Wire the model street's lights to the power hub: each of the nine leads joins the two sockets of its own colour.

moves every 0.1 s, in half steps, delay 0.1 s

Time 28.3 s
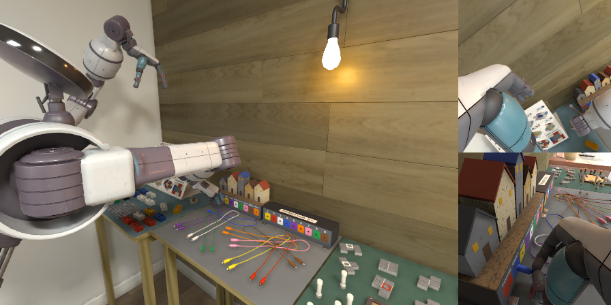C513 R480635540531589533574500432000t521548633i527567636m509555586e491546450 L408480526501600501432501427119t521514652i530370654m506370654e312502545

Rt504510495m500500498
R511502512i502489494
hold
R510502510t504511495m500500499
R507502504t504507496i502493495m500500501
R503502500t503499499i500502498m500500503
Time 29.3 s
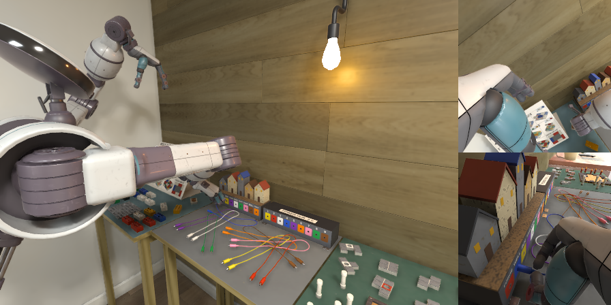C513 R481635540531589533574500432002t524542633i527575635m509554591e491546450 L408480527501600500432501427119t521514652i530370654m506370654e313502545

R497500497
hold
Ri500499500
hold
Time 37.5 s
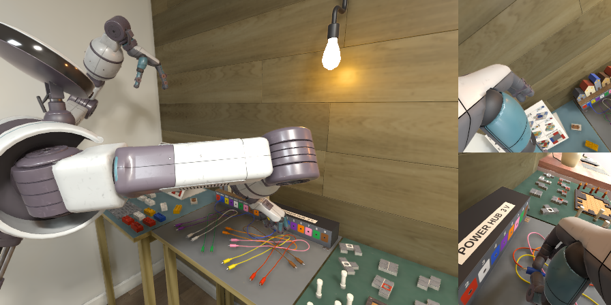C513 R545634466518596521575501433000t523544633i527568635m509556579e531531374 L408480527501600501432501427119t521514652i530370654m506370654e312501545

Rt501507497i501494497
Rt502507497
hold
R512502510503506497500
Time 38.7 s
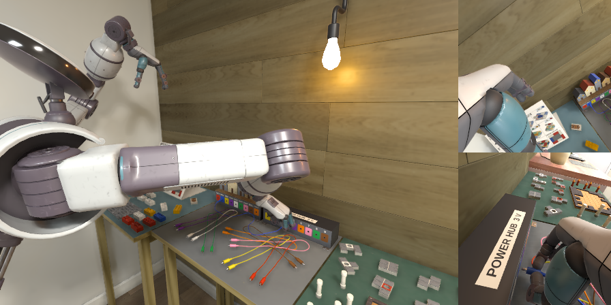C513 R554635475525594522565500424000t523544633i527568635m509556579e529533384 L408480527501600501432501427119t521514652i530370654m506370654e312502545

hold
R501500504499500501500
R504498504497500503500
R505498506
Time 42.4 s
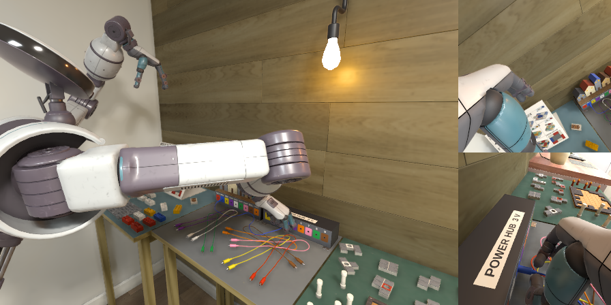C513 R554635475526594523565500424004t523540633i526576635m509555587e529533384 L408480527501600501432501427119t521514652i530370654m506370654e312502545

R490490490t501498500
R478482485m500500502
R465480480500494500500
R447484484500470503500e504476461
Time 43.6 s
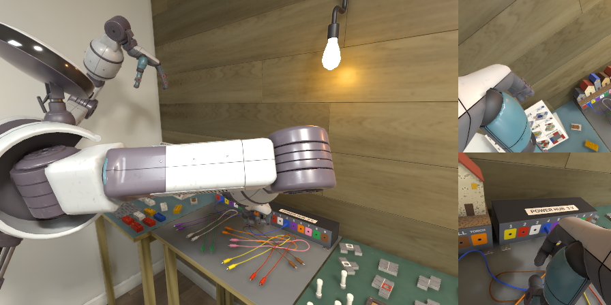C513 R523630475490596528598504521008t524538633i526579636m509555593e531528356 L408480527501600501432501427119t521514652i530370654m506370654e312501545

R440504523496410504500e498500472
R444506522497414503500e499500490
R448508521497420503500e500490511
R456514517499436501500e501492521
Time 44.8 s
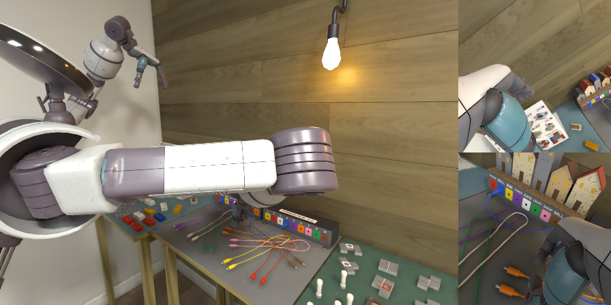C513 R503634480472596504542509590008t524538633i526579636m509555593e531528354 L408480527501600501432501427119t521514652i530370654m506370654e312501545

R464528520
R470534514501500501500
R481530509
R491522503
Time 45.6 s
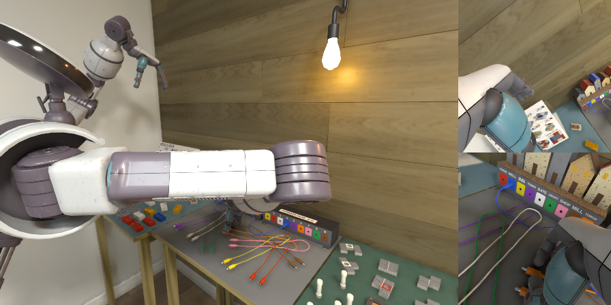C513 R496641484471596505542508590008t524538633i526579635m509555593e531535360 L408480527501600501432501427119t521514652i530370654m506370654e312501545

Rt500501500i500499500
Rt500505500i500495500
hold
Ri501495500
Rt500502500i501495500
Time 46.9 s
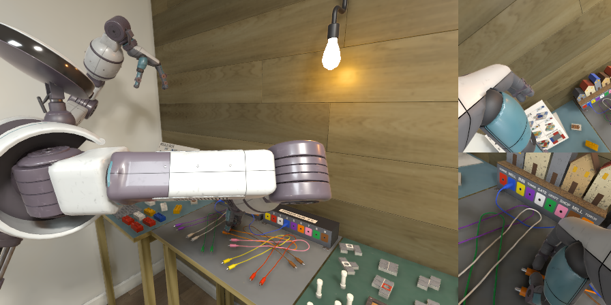C513 R496641484471596505542508590000t524543633i527570635m509554589e531535360 L408480527501600501432501427119t521514652i530370654m506370654e312502545

Rt501508496m500500496
Rm500500496
Rt502509496m500500496
R500496500t502513493i502488493m500500496
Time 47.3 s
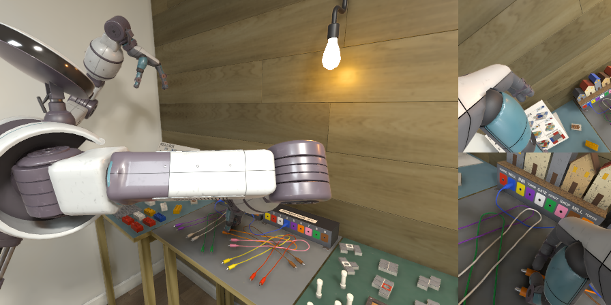C513 R496641484471596505542508590000t524543634i527569636m509554584e531535360 L408480527501600501432501427119t521514652i530370654m506370654e312502545

R500492500t503515492i503486492m500500497
R503482500t503516492m500501497
R504474502500502500500e499478501
R513468505500522500500m500501498
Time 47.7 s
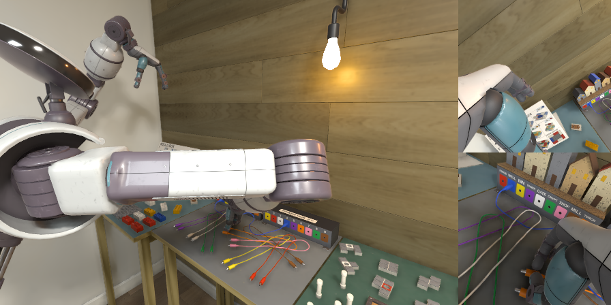C513 R496640484471596505542508590000t524543634i529569636m509554580e531534359 L408480527501600501432501427119t521514652i530370654m506370654e312502545

R521468511501550499500m500501499
R526476511501572499500
R528482512503582497500e501532524
R526490514503586494500e499526552
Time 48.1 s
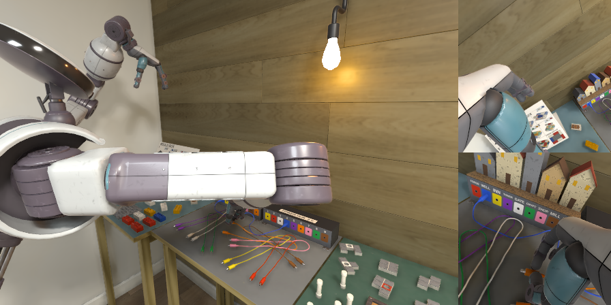C513 R500633486474596513567508574000t524544634i530569636m509556578e531536358 L408480527501600501432501427119t521514652i530370654m506370654e312502545

R525494518502588493500e499524575
R525496518500588494500e494524593
R525500518499588496500e491522602
R525502518497586494500e485524610
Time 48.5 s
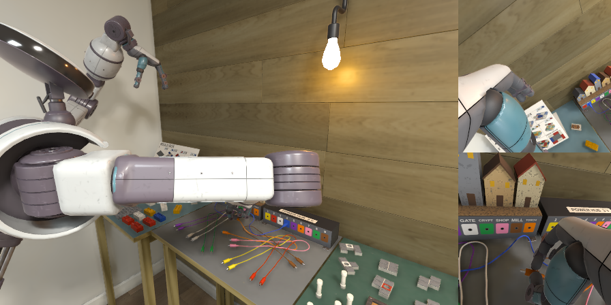C513 R506632490489596527597505522000t524544634i530569636m509556578e531541370 L408480527501600501432501427119t521514652i530370654m506370654e312502545

R526504519497586494500e479528612
R523506519497584494500
R523508519496578496500
R519508518496564496500e473514583
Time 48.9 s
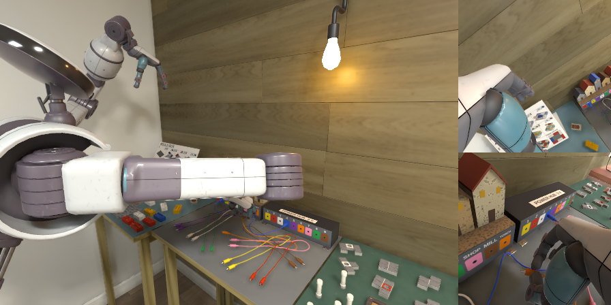C513 R513632493508596528593503463000t524544634i530569636m509556578e528547390 L408480527501600501432501427119t521514652i530370654m506370654e313502545

R519506515496546496500e478490567
R514504509497526497500e486484543
hold
hold
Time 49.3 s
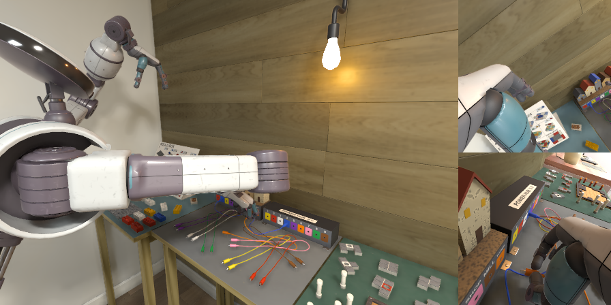C513 R517634496518596521574500433000t524544634i530569636m509556578e523547403 L408480527501600501432501427119t521514652i530370654m506370654e312501545

hold
R507488504500504500500e498478510
R514478512501508499500e495460518
R523482525503512497500t503516491e490470528
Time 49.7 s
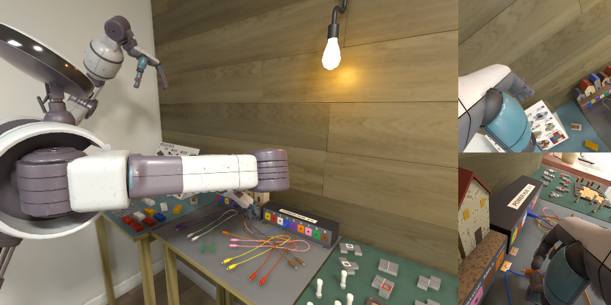C513 R518633496519596521573500432000t524544634i530569636m509556578e523546404 L408480527501600501432501427119t521514652i530370654m506370654e312502545

R529498531502514496500
R523518525502514496500
R514524515503512497500
R504522502
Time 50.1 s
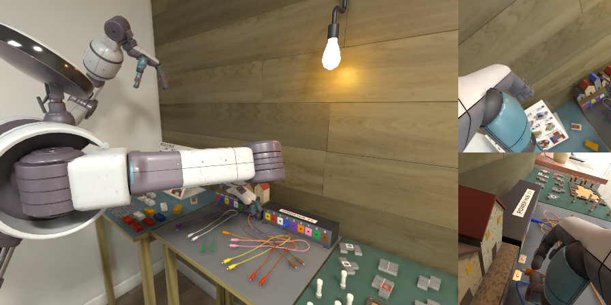C513 R523632501523595520567500426000t525544634i530569636m509556578e521543410 L408480527501600501432501427119t521514652i530370654m506370654e312502545

R500508500501502499500
R499498499
hold
hold
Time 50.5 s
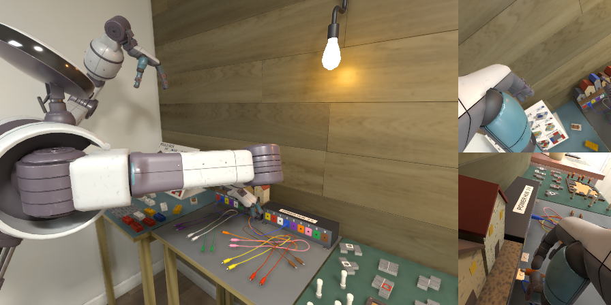C513 R523635501524595520564500424000t525544633i530570636m509556578e520545411 L408480527501600501432501427119t521514652i530370654m506370654e313502545

hold
R503502503
R504502507500502500500
R504502507
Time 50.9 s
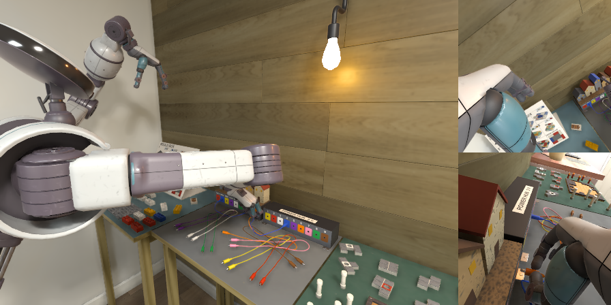C513 R524635502524595520564500424000t525544633i530570636m509556578e520545411 L408480527501600501432501427119t521514652i530370654m506370654e312502545

R504500507
R505500506
R505498506
R507498507t505515492i501485491
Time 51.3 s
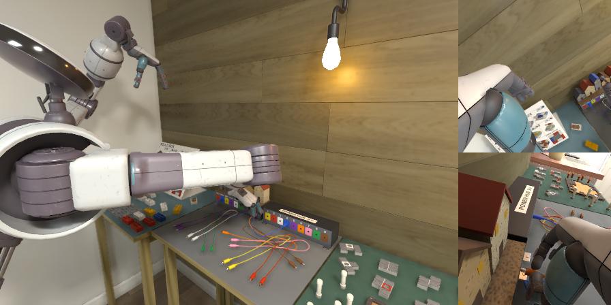C513 R524635503525595520564500423000t524545633i530570637m509556578e520546412 L408480527501600501432501427119t521514652i530370654m506370654e313502545

R507502507t501510496i500489495
R507502507
R507500507i501489494
R505498506t502512495i499489494
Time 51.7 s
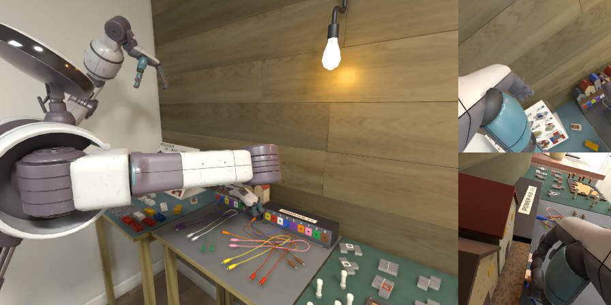C513 R526635504525595520564500423000t525550631i532563634m509556578e519546413 L408480527501600501432501427119t521514652i530370654m506370654e313502545

R505500506
Rt502512494i500489493
Rt502510495i502491494m500501498
Rt502506497i502495496m500501497
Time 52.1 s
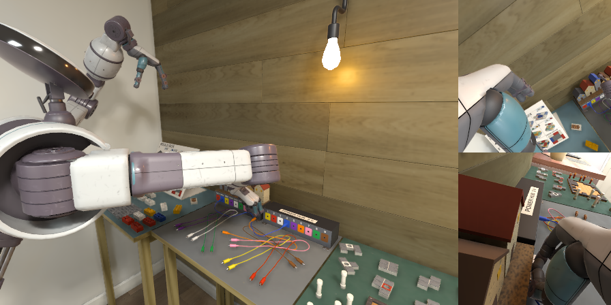C513 R527635505525595520564500423000t524550632i528563635m509556578e519546414 L408480527501600501432501427119t521514652i530370654m506370654e312502545

R495500494500498500500t501501499i500499499m500501497
R486500483499494501500t500498500i499502500m500499500
R474498469497488503500m500498504
R466496461496484504500m500498507
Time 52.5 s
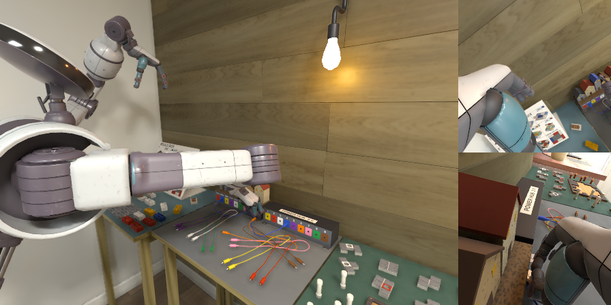C513 R525635504524595520565500424000t524549632i529565635m509557576e520546412 L408480527501600501432501427119t521514652i530370654m506370654e312502545

R465494462497484506500m500499506
R470492471498488504500t501506498i501494497m500500505
R481494482497492503500t502511495i502489494m500500501
R490498493t502512494i502488493m500500498
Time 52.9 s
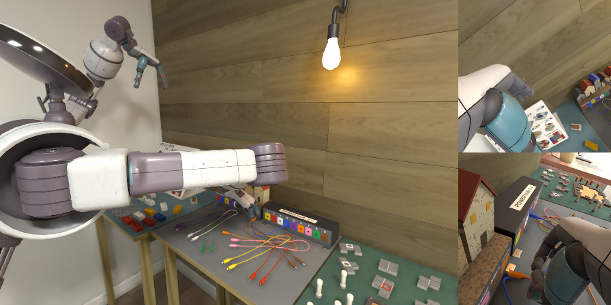C513 R519634497519596521573500431000t524549632i529565635m509555583e523543406 L408480527501600501432501427119t521514652i530370654m506370654e312502545

Rt501506496i499494496m500500496
Rt501502499i497500499
Rt501497501i500503501m500500497
Rt501496501i500504501m500500499
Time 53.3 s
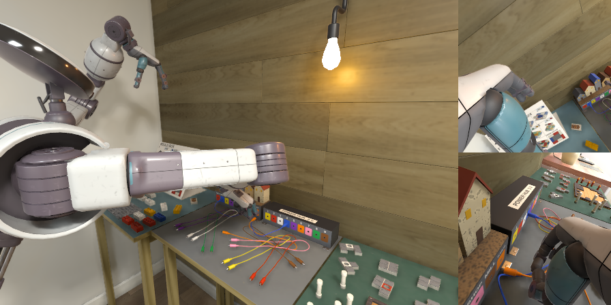C513 R517633496519596520574500433000t523550631i530564634m509555580e523543405 L408480527501600500432501427119t521514652i530370654m506370654e312502545

Rt500491501i499509501m500499506
Rt500489501i498513501m500500507
Rt500490501i498512501m500498510
Ri498507500m499501508
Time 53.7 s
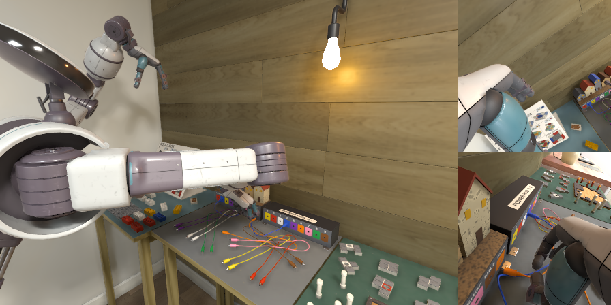C513 R517633496518596520574500433001t523542632i528573635m509554584e523543405 L408480527501600501432501427119t521514652i530370654m506370654e312502545

Rt501498501i499502500m499501506
hold
Rt501501500i500499500
R507500504500492500500t500501500m500500501
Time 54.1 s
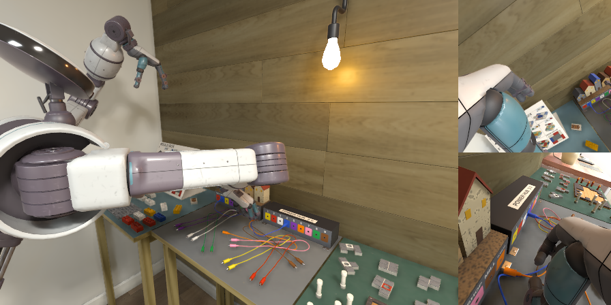C513 R517633496518596520574500433010t524536633i527580636m508555592e523543405 L408480527501600501432501427119t521514652i530370654m506370654e312502545

R518498508501482499500
R521498508501482499500t500501500
Rt500501500i500499500
hold
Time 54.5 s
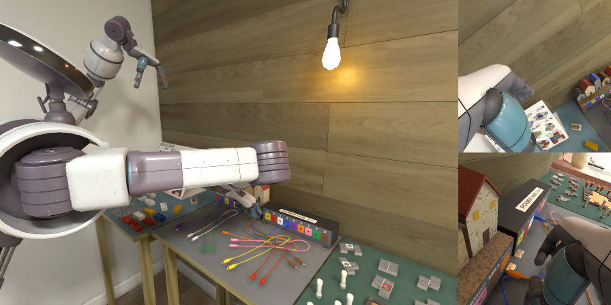C513 R520633497517596522580500440009t524537633i527579635m508555593e524542403 L408480527501600501432501427119t521514652i530370654m506370654e312502545

hold
hold
hold
R512510513501496501500
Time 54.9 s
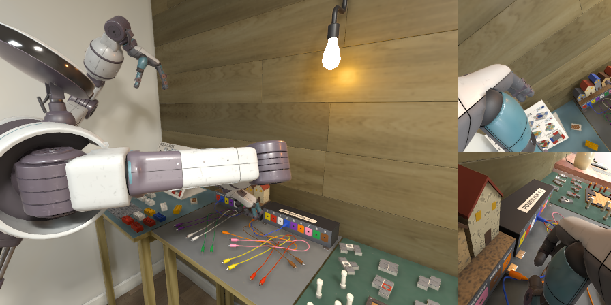C513 R520633497517596522580500440008t524538633i527578635m508555593e524542403 L408480527501600501432501427119t521514652i530370654m506370654e312502545

R522522526500494503500
R522534529
R513536523500498500500
R508530512
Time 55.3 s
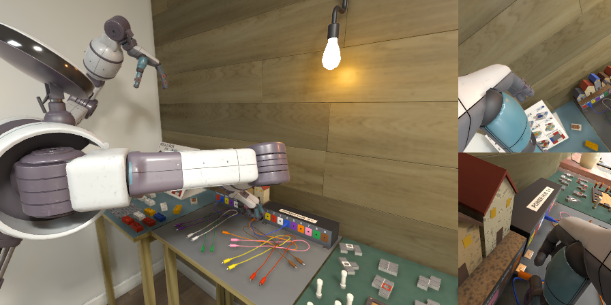C513 R523637501515596522582501442008t524538633i527578635m508555593e523544405 L408480527501600501432501427119t521514652i530370654m506370654e312502545

R504520504
hold
hold
hold
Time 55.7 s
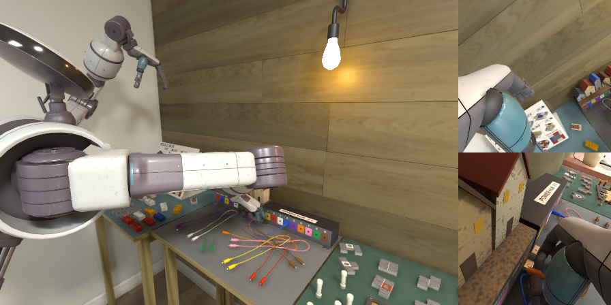C513 R525642503515596523582501442008t524538633i527578635m508555593e522546407 L408480527501600501432501427119t521514652i530370654m506370654e313502545

hold
Rt500501500i500498500
Rt500504500i500495500
Ri500495500
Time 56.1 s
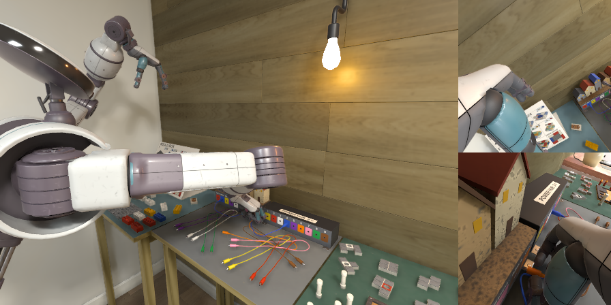C513 R524642503515596523582501443007t524538633i527577636m508555593e522546407 L408480527501600501432501427119t521514652i530370654m506370654e312502545

Rt500504500i500495500
Rt500503500i501495500
Rt500503500i501495500
Rt500503500i501495500
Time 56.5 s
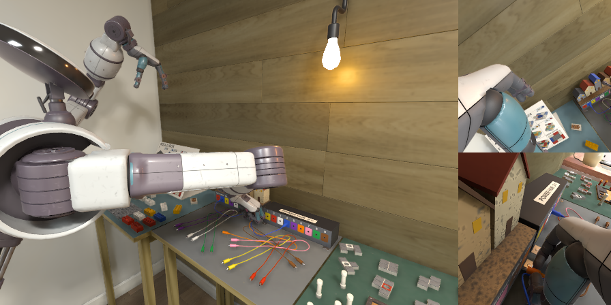C513 R524642503515596523582501443000t524543634i527571636m508555593e522546407 L408480527501600501432501427119t521514652i530370654m506370654e312502545

Rt500500499i500499499
Rt500502498i500497498m500500498
Rm500499496
Rt500504498i500496498
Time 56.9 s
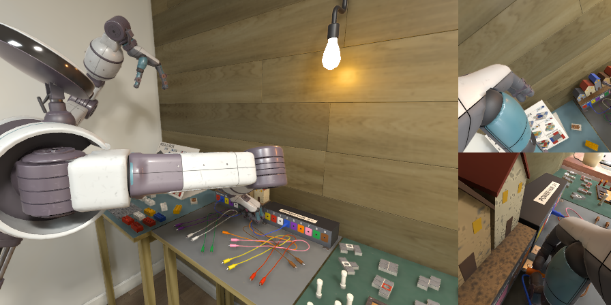C513 R524642503515596523582501443000t524543633i527569635m508554591e522546407 L408480527501600501432501427119t521514652i530370654m506370654e312502545

Ri501496498m500500496
Rt501505498i501495498m500500496
Rm501500496
Rt500503499i500497498m501500496
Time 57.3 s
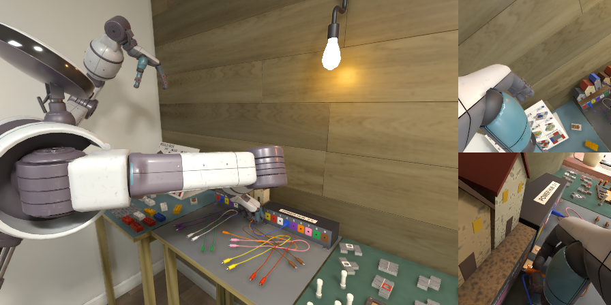C513 R524642503515596523582501443000t524543633i527569635m508554587e522546407 L408480527501600501432501427119t521514652i530370654m506370654e312502545

Rt500504499i500496498m500500496
R500496500t500506498i501494497
R500492500m500501497
R500484500t501507497i502493496m500501497
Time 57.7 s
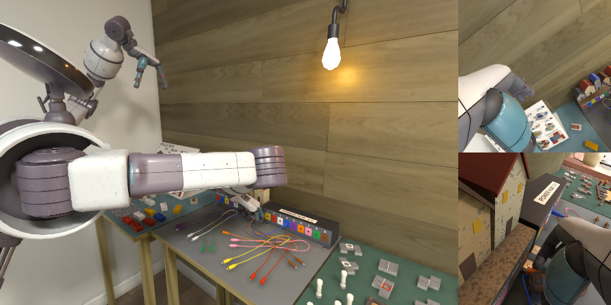C513 R524641503515596523582501443000t524544633i527569636m509554582e522546406 L408480527501600501432501427119t521514652i530370654m506370654e312502545

R497478497
R489470488500502500500
R480464478500506500500
R467466465500512500500
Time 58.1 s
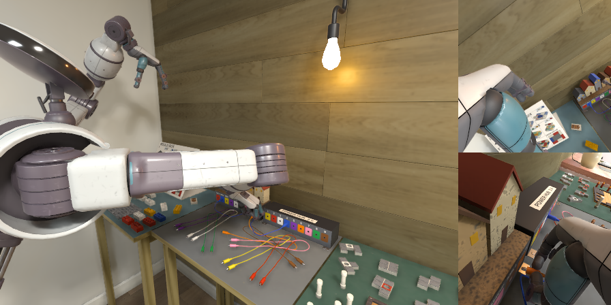C513 R522635501516596523581501441000t524544633i528569636m509555580e523543404 L408480527501600500432501427119t521514652i530370654m506370654e312502545

R462476459500516500500t501508497i501491496m500501499
R474494475497514500500t501510496i501490495
R493506496497512500500t501511495i501489494
R500510506t501513494i501488493
